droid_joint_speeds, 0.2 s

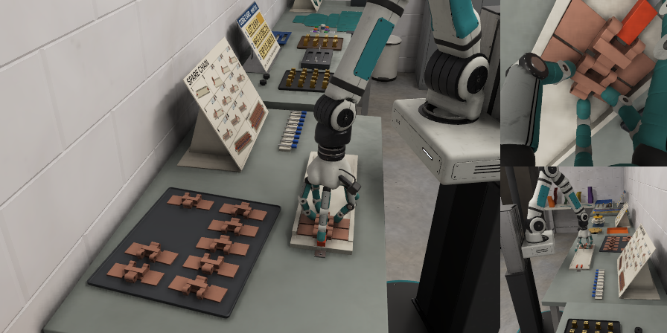R joints -24 18 133 5 26 58, 409 169 33, 3 5 -100, 79 -61 -1, 40, tips 0 -27 147, 102 -33 138, 17 24 147, -16 22 146, -103 -33 138. Torso joints 712. Base. Camera 682 1087 703, -9 -86 -50, -99 11 -2

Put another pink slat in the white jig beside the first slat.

[-0.01, 0.02, -0.01, -0.01, -0.03, 0.02, 0.84, 0.000, 0.000, 0.000, 0.000, 0.000, 0.000, 0.000, 0.000, 0.000, 0.000, 0.000, 0.000, 0.002, 0.004, 0.007, 0.000, 0.000, 0.000, 0.00]
